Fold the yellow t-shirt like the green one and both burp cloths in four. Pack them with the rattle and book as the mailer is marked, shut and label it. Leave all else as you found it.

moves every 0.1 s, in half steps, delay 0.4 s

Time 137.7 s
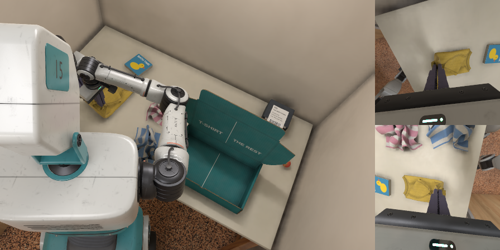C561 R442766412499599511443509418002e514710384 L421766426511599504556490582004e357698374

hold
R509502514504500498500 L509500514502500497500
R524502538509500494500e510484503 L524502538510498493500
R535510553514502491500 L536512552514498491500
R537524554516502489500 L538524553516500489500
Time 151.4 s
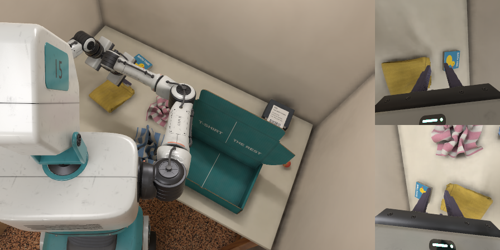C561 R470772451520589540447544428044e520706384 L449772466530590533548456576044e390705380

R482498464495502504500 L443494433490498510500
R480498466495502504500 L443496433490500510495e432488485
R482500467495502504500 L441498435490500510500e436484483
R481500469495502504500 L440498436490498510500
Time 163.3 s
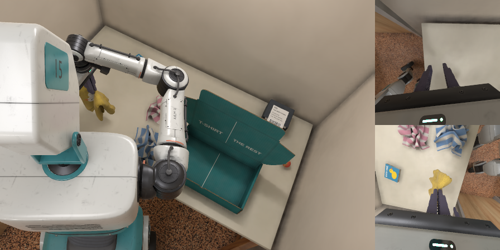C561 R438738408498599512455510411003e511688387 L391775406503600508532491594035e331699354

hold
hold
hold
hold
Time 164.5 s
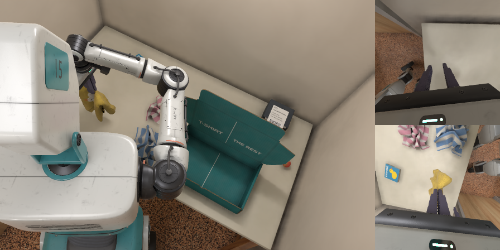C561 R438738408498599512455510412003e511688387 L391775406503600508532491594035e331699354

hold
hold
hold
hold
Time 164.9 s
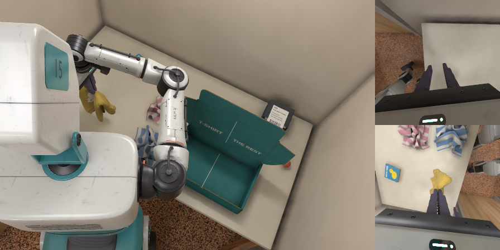C561 R438738408498599512455510411003e511688387 L391775406503600508532491594035e331699354

hold
hold
hold
hold
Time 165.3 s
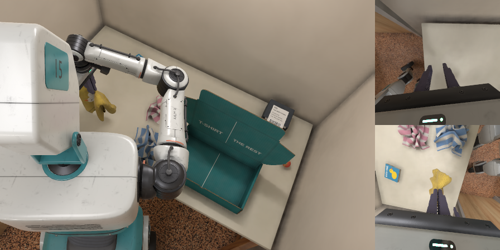C561 R438738408498599512455510411003e511688387 L391775406503600508532491594035e331699354

hold
hold
hold
hold
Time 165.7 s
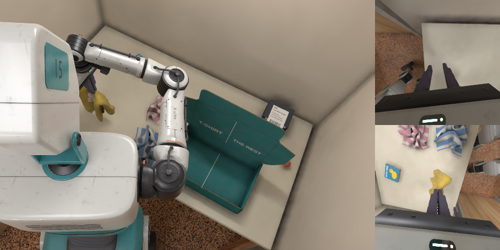C561 R438738408498599512455510411003e511688387 L391775406503600508532491594035e331699354

hold
hold
hold
hold
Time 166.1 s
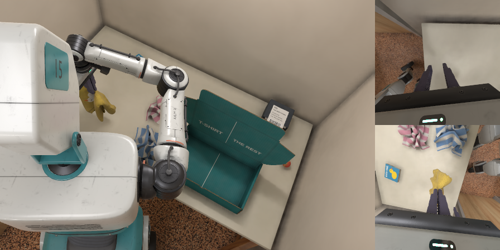C561 R438738408498599512455510411003e511688387 L391775406503600508532491594035e331699354

hold
hold
B492500500
B477500500
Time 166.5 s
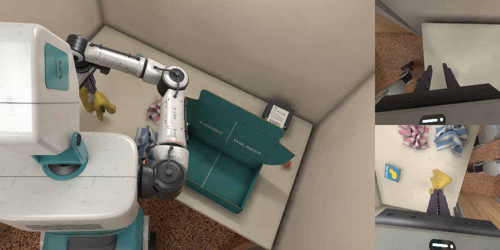C561 R438738408498599512455510411003e511688387 L391775406503600508532491594035e331699354

B463500500
B458500500
B463500500
B476500500
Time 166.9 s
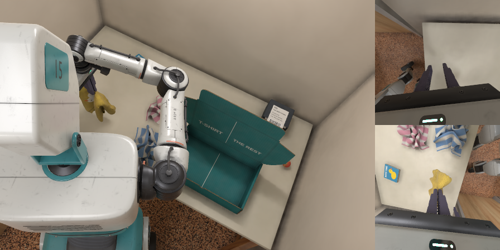C561 R438738406498599512455510411003e511688386 L391775404503600508532492594035e331699352

B492500497
B501500484
B503500467
R503500500 L504500501 B501500455
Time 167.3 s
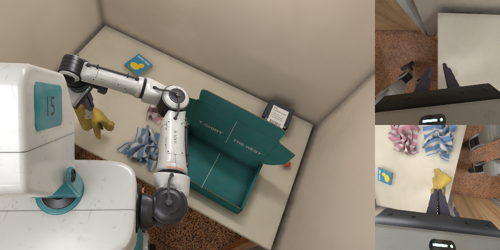C561 R439737387498599513455511412003e512688367 L391775386503600509532491594035e331699333

B500500455
B500500465
B500500482
R497500500 L496500499
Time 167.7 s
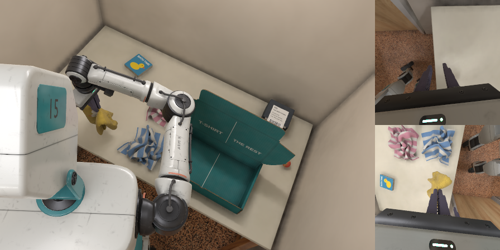C561 R449738389500599512447510416003e520688362 L402775392504600508540491591035e337699344

hold
hold
hold
hold
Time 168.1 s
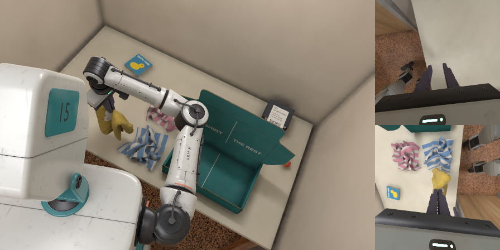C561 R457738389500599512441510420003e526688357 L410775395504600507546492588035e342699352

hold
hold
hold
hold
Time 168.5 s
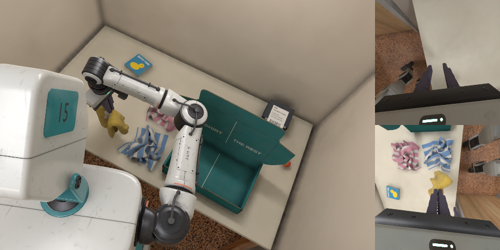C561 R456738389500599512442510419003e525688357 L409775394504600508546491588035e342699352

hold
hold
hold
hold
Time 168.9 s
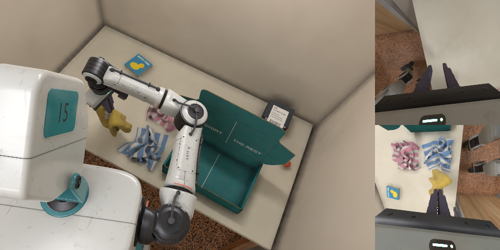C561 R456738389500599512442510419003e525688357 L409775394504600508546491588035e342699352

hold
hold
hold
hold
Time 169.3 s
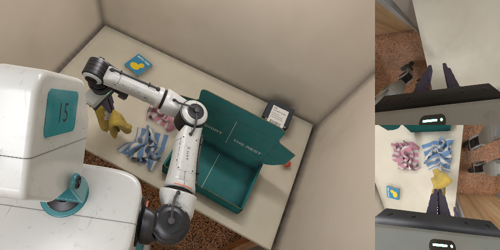C561 R456738389500599512442510419003e525688357 L409775394504600508546491588035e342699352

hold
hold
hold
hold
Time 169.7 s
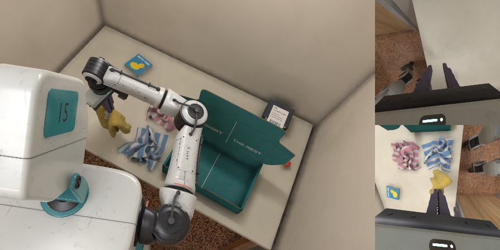C561 R456738389500599512442510419003e525688357 L409775394504600508546491588035e342699352

hold
hold
hold
hold
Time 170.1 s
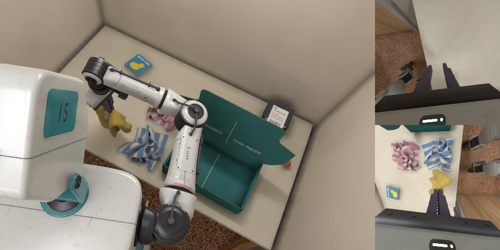C561 R456738389500599512442510419003e525688357 L409775394504600508546491588035e342699352

hold
hold
hold
hold
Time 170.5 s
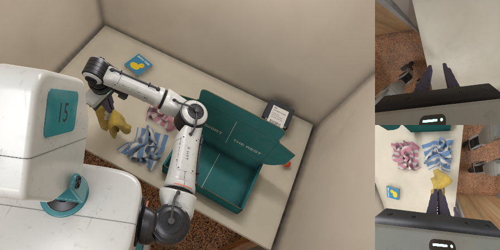C561 R456738389500599512442510419003e525688357 L409775394504600508546491588035e342699352

hold
hold
hold
hold
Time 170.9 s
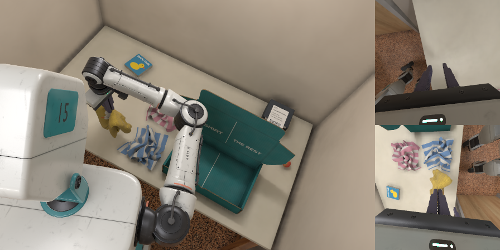C561 R456738389500599512442510419003e525688357 L409775394504600508546491588035e342699352

hold
hold
hold
hold
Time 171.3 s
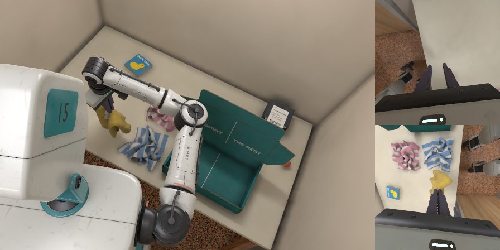C561 R456738389500599512442510419003e525688357 L409775394504600508546491588035e342699352

hold
hold
hold
hold
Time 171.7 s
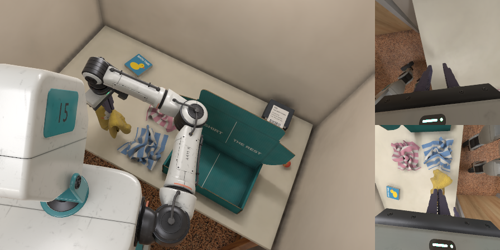C561 R456738389500599512442510419003e525688357 L409775394504600508546491588035e342699352

hold
hold
R504488488497496500500e506484499
R508476476494490501500e518470496
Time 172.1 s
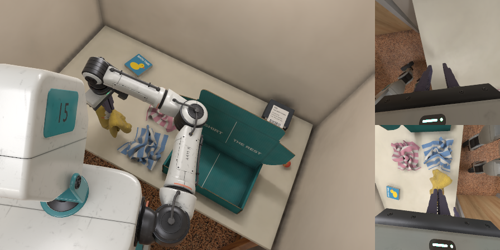C561 R456738389500599512442510419003e525688357 L409775394504600508546491588035e342699352

R513468462490484503500e525464493
R518464451486482502500e533462489
R524472448486482502500e536474489
R528484446487482501500e539480487
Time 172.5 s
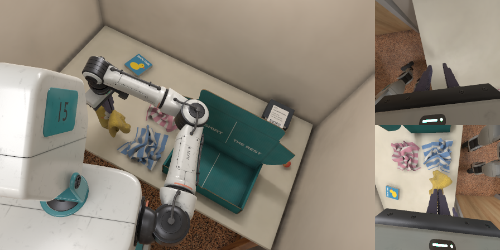C561 R457736387500599511443509418003e526687357 L409775394504600508546491588035e342699352

R530492445490484500500e538480486
R532496447493486500500e538490486
R536498447493486500500e541502485
R540498445493486500500e542504484
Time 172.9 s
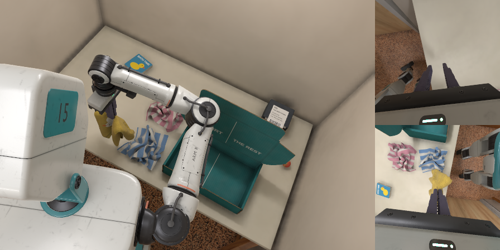C561 R461730376497600503455501411003e533679355 L409775394504600508546491588035e342699352

R543498445491486498500e543506482
R542498446491488498500e541506481
R535500456493490500500e536502482
R527500470496492499500e527490483
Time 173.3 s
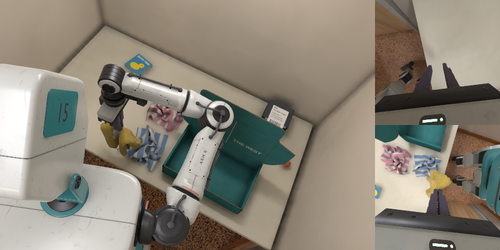C561 R470729363497600497467496406003e544677350 L409775394504600508546491588035e342699352

R515500483
hold
hold
hold
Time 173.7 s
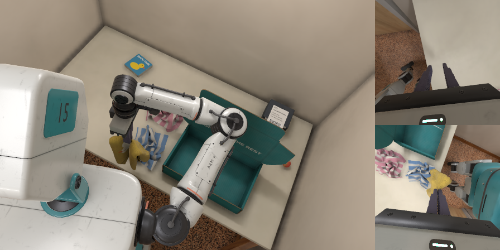C561 R478728354497600492473492404003e551678347 L409775394504600508546491588035e342699352

R500500500500498500500
B500500497
B500500485
B500500467
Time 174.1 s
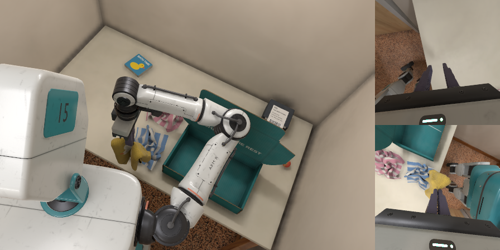C561 R479728352498600492474491404003e553677346 L409775394504600508546491588035e342699352

L503500500 B500500452
B500500446
R503498500 L502500501 B500500449
B500500461
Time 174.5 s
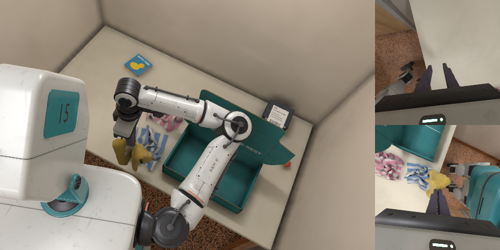C561 R482728351498600492470492405003e556677341 L415775396505600507551491586035e346699357

B500500479
R497500500 L497500500
R496500502 L496500499
hold
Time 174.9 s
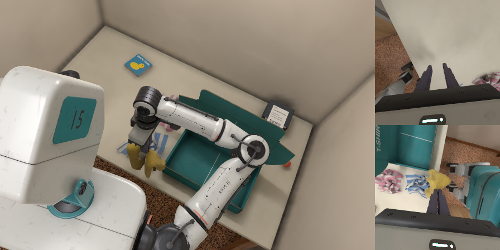C561 R493728346496600492457492410003e563677327 L433775400506600507562491578035e357699369

hold
hold
hold
R508500489
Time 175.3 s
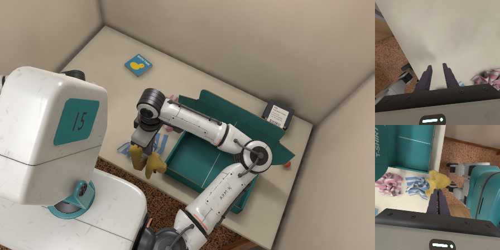C561 R494728345496600492456491411003e565677323 L435775400506600506564491577035e360699373

R518500479499500502500
R531502468496500502500
R541502461
R544502460497500500500
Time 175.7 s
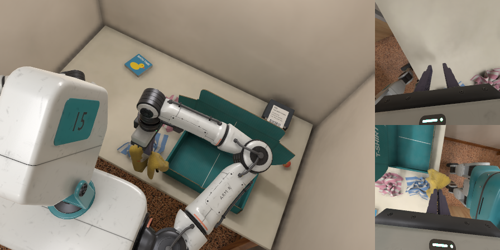C561 R495728344496600492456492411003e566677322 L435775400506600506564491577035e360699373

R544504463496500502500
R547508467
R549510471497500500500
R549514474496500499500
